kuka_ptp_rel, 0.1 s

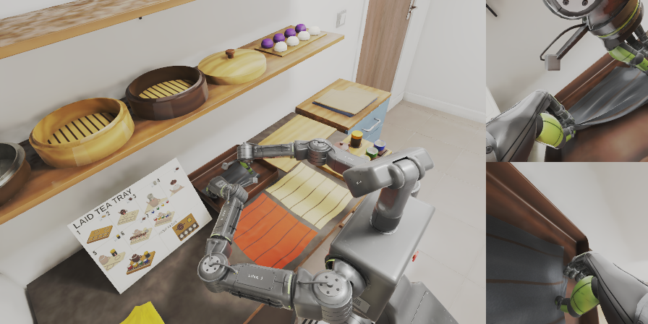R joints 88 9 -87 50 47 -89 64, 671 -153 21, -11 -24 -96, 89 -46 2, 43, tips 15 18 124, 21 76 125, 4 77 125, -13 77 122, -27 79 110. L joints 81 28 -85 90 27 -59 68, 653 56 48, 41 -6 -91, -90 15 -41, 0, tips 15 -33 124, 21 -47 124, 5 -46 125, -13 -47 122, -28 -49 109. Torso joints 242. Base. Camera -55 533 939, 56 -50 -66, -73 -67 -11

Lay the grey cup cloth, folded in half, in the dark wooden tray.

R: PTP_REL {A1 0.05, A2 0.63, A3 0.09, A4 1.17, A5 0.06, A6 0.04, A7 -0.30}
R: GRIP(51.8)
R: SET_thumb({thumb_x 0.4, thumb_y -1.3, thumb_z 0.9})
R: SET_index({index_x 0.3, index_y 0.8, index_z 0.9})
